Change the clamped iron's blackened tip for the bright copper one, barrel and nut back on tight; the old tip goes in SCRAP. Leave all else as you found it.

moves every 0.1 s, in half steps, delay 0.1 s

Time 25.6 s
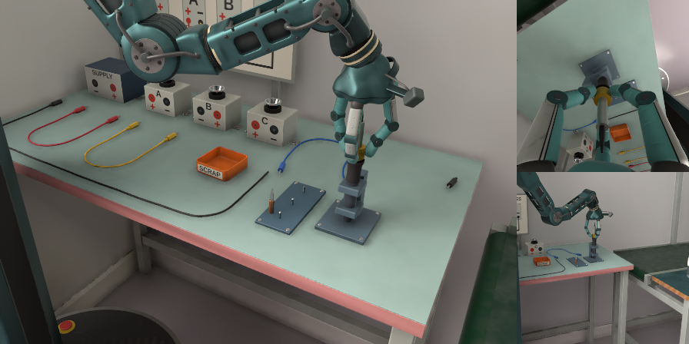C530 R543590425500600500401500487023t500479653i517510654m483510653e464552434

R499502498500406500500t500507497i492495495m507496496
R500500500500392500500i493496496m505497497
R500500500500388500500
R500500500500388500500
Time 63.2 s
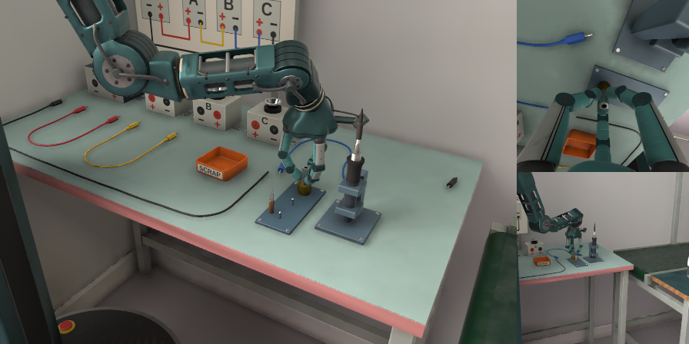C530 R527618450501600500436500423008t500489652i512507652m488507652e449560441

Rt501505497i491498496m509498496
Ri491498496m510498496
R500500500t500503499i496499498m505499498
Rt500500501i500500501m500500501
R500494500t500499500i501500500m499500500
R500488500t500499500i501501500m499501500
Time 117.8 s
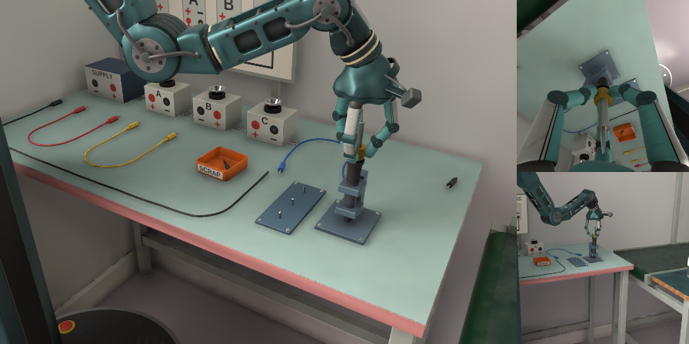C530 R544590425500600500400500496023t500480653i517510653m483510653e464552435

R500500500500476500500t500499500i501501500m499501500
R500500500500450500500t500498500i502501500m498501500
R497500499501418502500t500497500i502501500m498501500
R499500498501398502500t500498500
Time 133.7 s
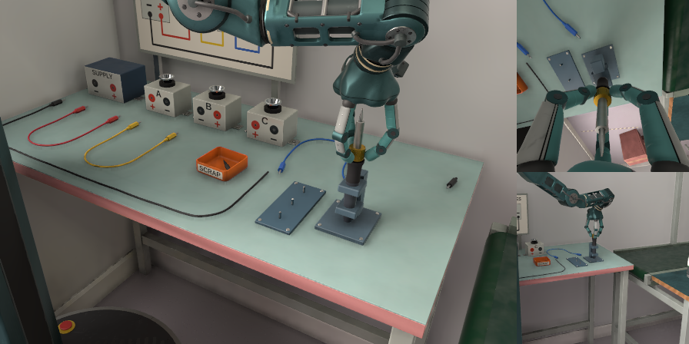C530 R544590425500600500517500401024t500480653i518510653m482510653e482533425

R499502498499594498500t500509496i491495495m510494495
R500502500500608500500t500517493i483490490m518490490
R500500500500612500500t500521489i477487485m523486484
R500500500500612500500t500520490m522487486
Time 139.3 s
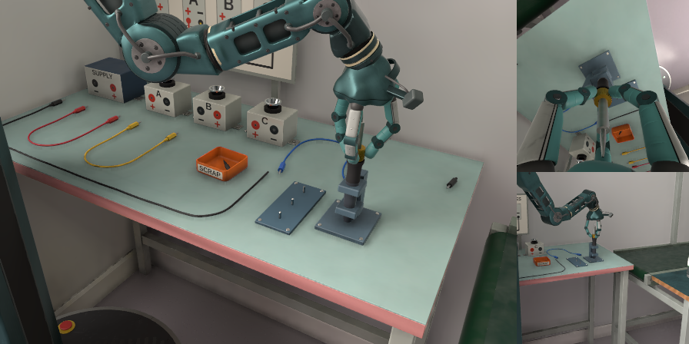C530 R544590425501600500400501493024t500480652i517510652m481511653e464552434

R500502500500474500500
R500502500501442502500i500500499
R500500500501408502500
R500500500500392500500
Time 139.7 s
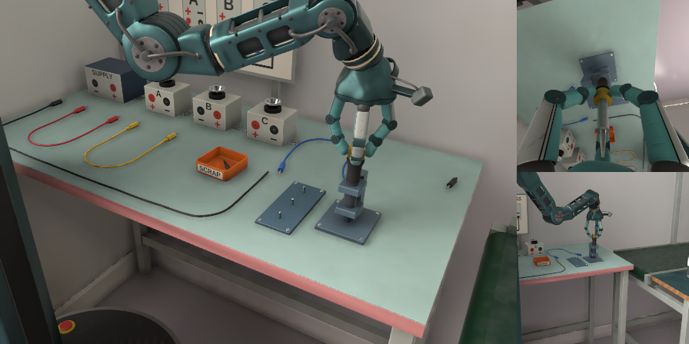C530 R543591425500600500408500460026t500479652i518510652m481511653e465551432

R501500497500388500500
R502500499500388500500i499499500
R500498500500388500500
R500498500500388500500
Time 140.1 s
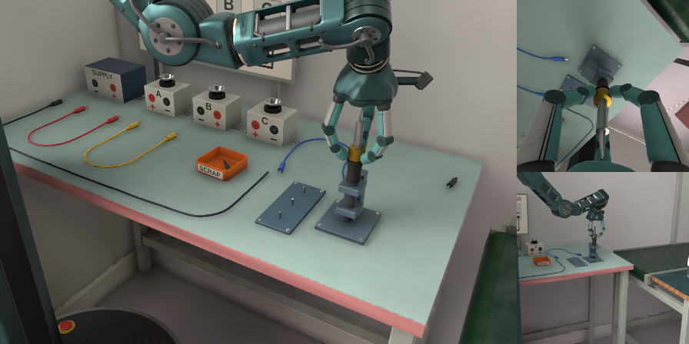C530 R544591425500600499468499405026t500479652i518510651m481511653e474543427

R502498499502396499500
R501498502503436501500
R499500503501476502500
R498500501500496500500
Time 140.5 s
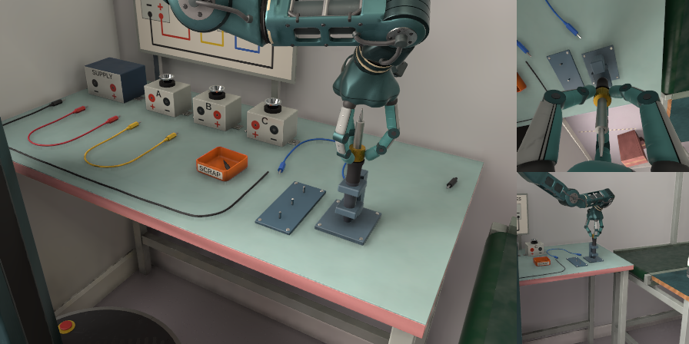C530 R544591425500600500527500404025t500479652i517510651m481511653e485529424

hold
hold
R500500500500504500500t500502501i502501501m503499500
R500502500500508500500t500504501m504497500
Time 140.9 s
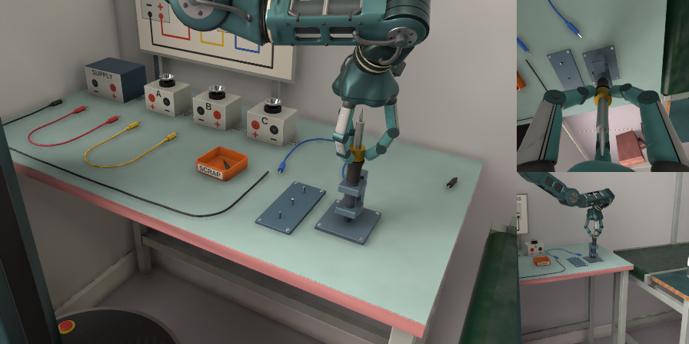C530 R544590425500600500526500404025t500479652i518510652m482511653e484530424

R500500500500518500500t500504500
R500500500500534500500t500503498i496498499m504498498
R502502499498566501500t500509495i488493494m512493493
R502500499498594501500t500515492i481489489m519489488
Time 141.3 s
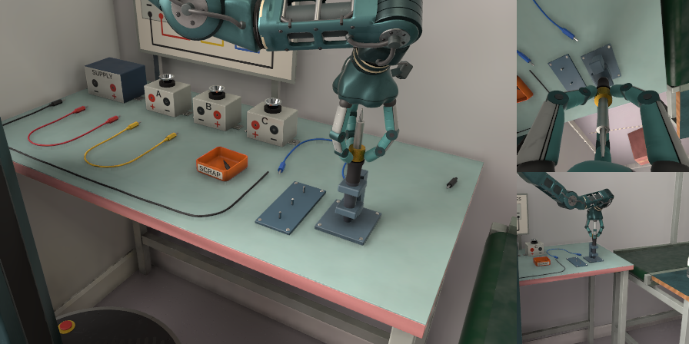C530 R543591425499600500499500400021t500481652i517510652m484509652e480536425

R502500499499608498500t500513494i485491492m516491491
R500498500501608497500t500515492i484491491m518489489
R500498500501582497500t500513494i487492494m516490491
R500500500500554500500t500515493i485491492m518489490
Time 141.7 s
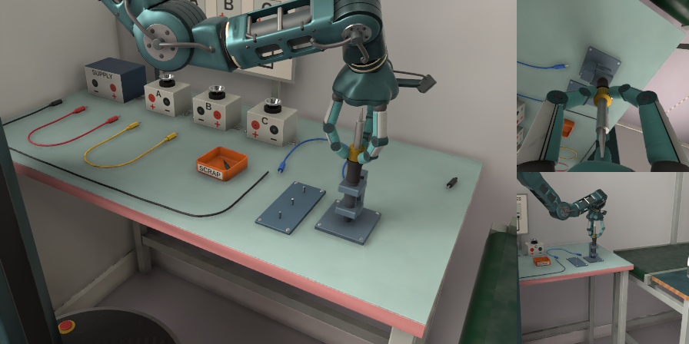C530 R543591425500600500433500426020t500481652i516509651m484509652e469547428

R502500499500540500500t500517492i482489490m520488488
R502500499500538500500t500519490i479488487m521487486
R502500499500538500500m521487486
R500500500500544500500m522486486
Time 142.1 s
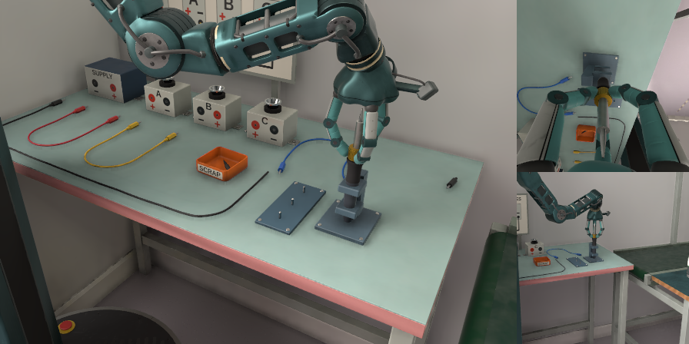C530 R544591425500600500416500445019t500482652i516509651m485509652e467549430

R499500498498568501500t500517491m522486486
R499500498498588501500m522486485
R500500500499564498500i480488488m522486486
R500500500499526498500m522486485
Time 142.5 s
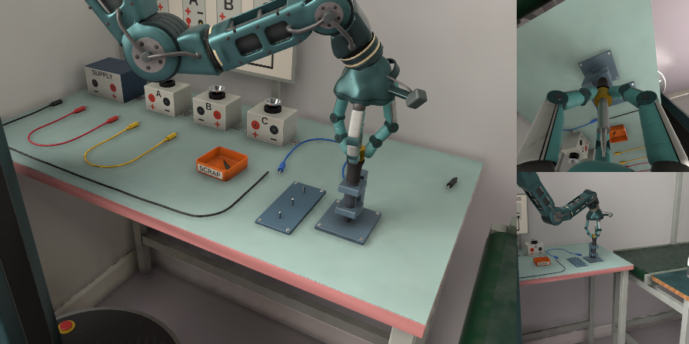C530 R544591425500600500400500495019t500482651i516509651m485509652e464552434

Rm521486486
Rm521486486
Rt500513494i485491492m516489490
R499500498500500500500t500505498i495497497m506496497
R499500498500496500500t500499500i501500500m499500500
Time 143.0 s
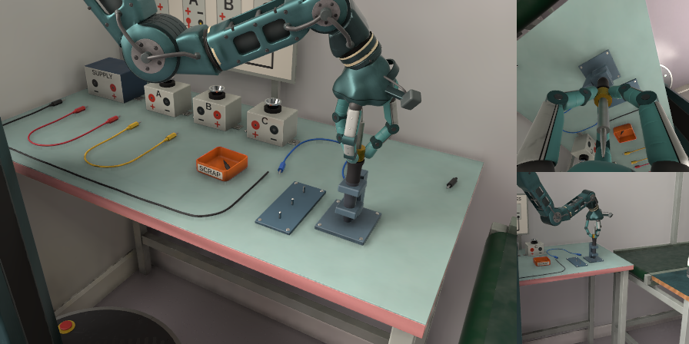C530 R544591425501600500400501496020t500482651i516509651m485509652e463552435

R499500498501492502500t500499500
R500500500501488502500t500498500i501501500m499501500
R500500500500484500500
R500500500500474500500
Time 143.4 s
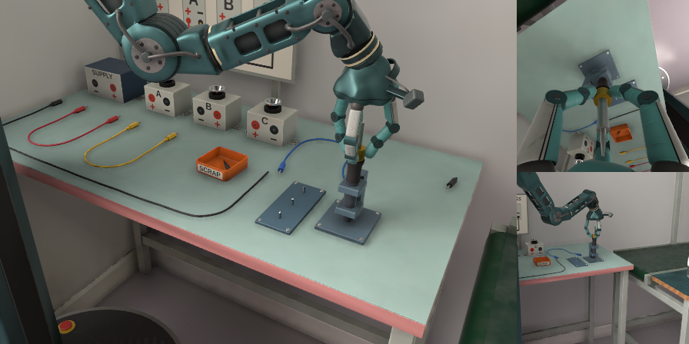C530 R544590425500600500401500489025t500479652i518510652m482510652e464552434

R500502500500442500500
R499502498500408500500m500500499
R500500500500392500500
R502498499500388500500
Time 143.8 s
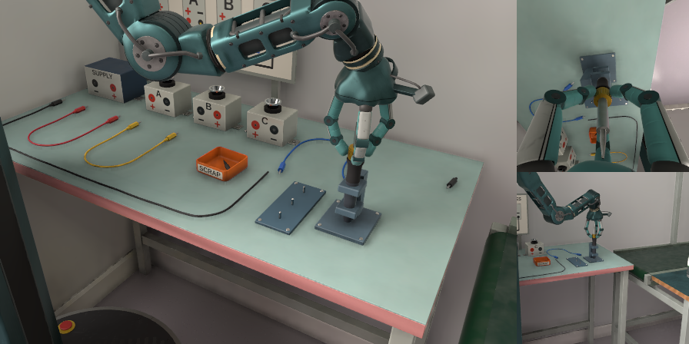C530 R543591425500600500413500451025t500479652i518511652m482510652e466550431

R502498499500388500500
R502500499500388500500t500501499
R502500499500388500500
R500498500503398501500
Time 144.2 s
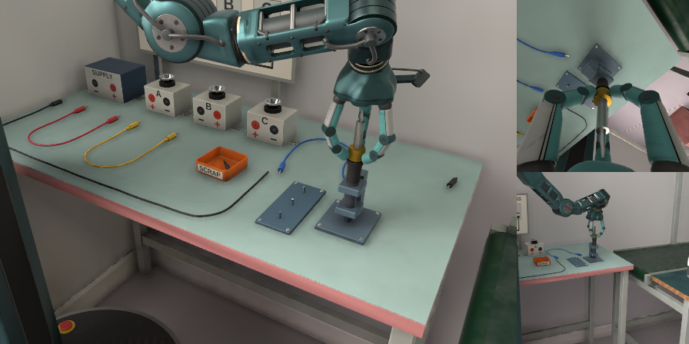C530 R544591425500600499478499402026t500479652i518511652m482510651e476540426

R500498500503436501500
R500500500500476500500
hold
hold
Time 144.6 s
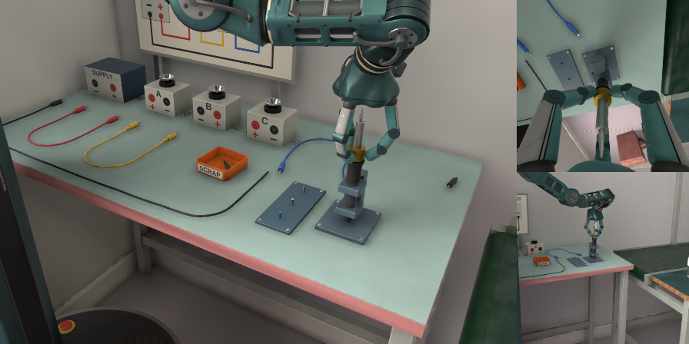C530 R544591425500600500527500404025t500479651i518511652m482511651e485530424

R500500500500504500500t500497501i499500501m500500501
R500500500500508500500i498499501m502499501
R500500500500518500500i497498501m503498501
R500500500500534500500i496498500m504498500
